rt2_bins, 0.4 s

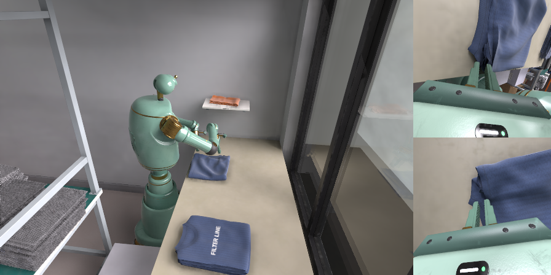R 488 -33 862, 24 -18 -95, -53 -85 3, 12. L 346 82 848, -9 -64 -76, -46 -65 61, 14. Base. Camera -289 -1525 1877, 36 81 -47, 91 -40 1

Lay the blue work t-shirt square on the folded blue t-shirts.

0 133 126 133 130 135 125 194 128 128 135 147 134 143 206 128 128 128
